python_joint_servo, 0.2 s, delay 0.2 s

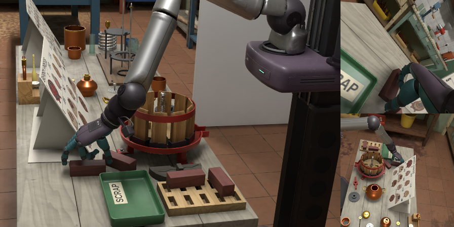R joints -1 74 25 77 76 -36 -90, 661 121 38, -4 -24 -97, 100 1 -4, 67, tips 16 -6 125, 20 32 78, 4 118 123, -13 114 119, -30 108 100. Torso joints 772. Base. Camera 832 1543 799, -25 -89 -39, -97 24 6
arm.servo_j([-0.024, 1.289, 0.431, 1.347, 1.318, -0.626, -1.566])
arm.gripper.move(0.067)
arm.move_thumb(0.016, -0.006, 0.125)
arm.move_index(0.020, 0.032, 0.078)
arm.move_middle(0.004, 0.118, 0.123)
arm.move_ring(-0.013, 0.114, 0.119)
arm.move_little(-0.030, 0.108, 0.100)
torso.move(0.772)
base.move(0.000, 0.000, 0.000)

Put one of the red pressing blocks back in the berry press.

arm.servo_j([-0.028, 1.305, 0.426, 1.334, 1.314, -0.624, -1.561])
arm.move_thumb(0.016, -0.006, 0.124)
arm.move_index(0.020, 0.032, 0.079)
